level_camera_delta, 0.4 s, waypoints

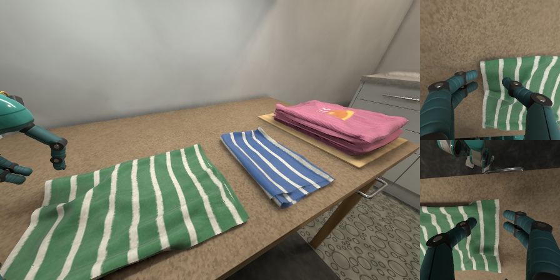R -260 202 30, 5 100 3, -91 6 -41, 47, tips 0 -32 145, 12 31 147, -12 31 146. L -347 198 212, 4 100 3, 92 -5 40, 42, tips 0 30 145, 12 -29 146, -12 -29 146. Base. Head 0 32. Camera 1066, 0 52 85, 100 0 0

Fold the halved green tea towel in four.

R500522502500500500501t500499500m500500500 L500524500500500500501t500500500i500500500 B500500500
